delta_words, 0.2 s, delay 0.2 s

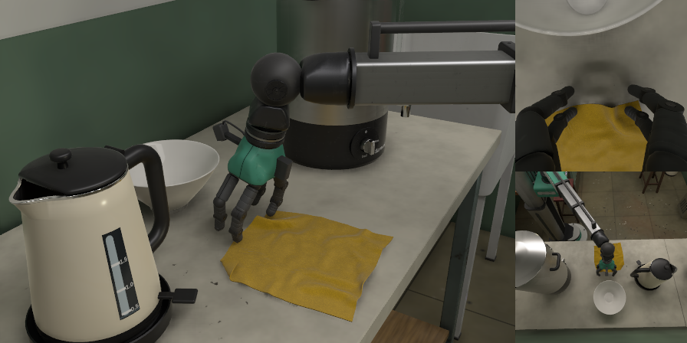R -30 459 769, -21 97 14, 58 0 82, 78, tips 19 -47 147, 18 47 147, -18 45 147, -18 -47 147. Camera 479, -1 44 90, 100 3 0

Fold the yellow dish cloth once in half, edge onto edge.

R left 2 up 26 away 1 tipaway 0 close 1t500500500i500500500m500501500r500500500
